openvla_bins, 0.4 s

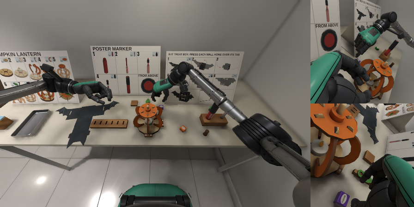R 22 -19 589, -4 64 77, -100 -4 -2, 20, tips 15 23 124, 15 71 125, 6 44 74, -10 40 66, -22 38 59. L -218 -16 453, 70 70 -9, -64 58 -51, 15, tips 15 -32 124, 24 -62 125, 7 -62 125, -10 -40 66, -22 -39 60. Base. Head 0 40. Camera 486, 0 -68 -74

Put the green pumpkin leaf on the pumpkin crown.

83 107 140 121 127 127 53 128 128 128 128 128 128 128 128 128 128 128 128 128 128 128 128 128 128 128 128 128 39 128 128 128 128 128 128 128 128 128 128 128 128 128 128 128 128 128 128 128 128
